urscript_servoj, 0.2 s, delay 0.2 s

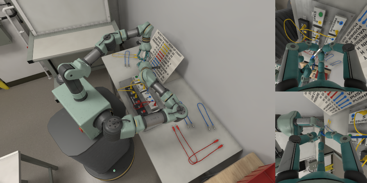R joints 80 31 -74 123 -161 67 60, 549 47 263, 64 66 -39, -54 3 -84, 28, tips 0 -23 146, 19 11 147, -19 11 146. L joints 101 10 -92 41 -113 132 11, 593 87 226, -26 -19 -95, 87 38 -31, 11, tips 0 12 130, 14 -7 131, -11 -6 131. Torso joints 329. Base. Camera -60 -489 1044, 41 40 -82, 71 -71 0
servoj([1.3908, 0.5366, -1.2836, 2.1440, -2.8030, 1.1730, 1.0423]) # right
rq_move(204) # right
set_thumb([0.000, -0.023, 0.146]) # right
set_index([0.019, 0.011, 0.147]) # right
set_middle([-0.019, 0.011, 0.146]) # right
servoj([1.7673, 0.1721, -1.6120, 0.7149, -1.9747, 2.3056, 0.1882]) # left
rq_move(235) # left
set_thumb([0.000, 0.012, 0.130]) # left
set_index([0.014, -0.007, 0.131]) # left
set_middle([-0.011, -0.006, 0.131]) # left
set_torso([0.329])
set_base([0.000, 0.000, 0.0000])

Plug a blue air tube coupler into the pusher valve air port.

servoj([1.3908, 0.5319, -1.2846, 2.1420, -2.8052, 1.1752, 1.0433]) # right
rq_move(202) # right
set_thumb([0.000, -0.022, 0.146]) # right
set_index([0.021, 0.013, 0.147]) # right
servoj([1.7676, 0.1719, -1.6125, 0.7131, -1.9739, 2.3072, 0.1861]) # left
rq_move(255) # left
set_thumb([0.001, 0.010, 0.130]) # left
set_index([0.002, -0.001, 0.122]) # left
set_middle([-0.004, -0.007, 0.127]) # left
set_base([0.000, 0.000, -0.0001])
